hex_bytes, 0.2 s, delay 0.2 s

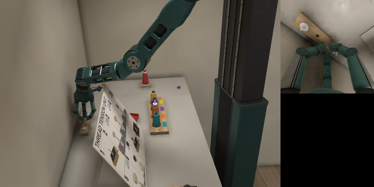R -307 758 1188, -9 99 -6, 25 -4 -97, 13, tips 0 -15 153, 13 8 153, -13 8 153. Base. Camera 822, -3 48 88, 100 6 0

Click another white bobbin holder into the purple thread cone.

8037FA831800800800E89800800800800800800800800800800800800
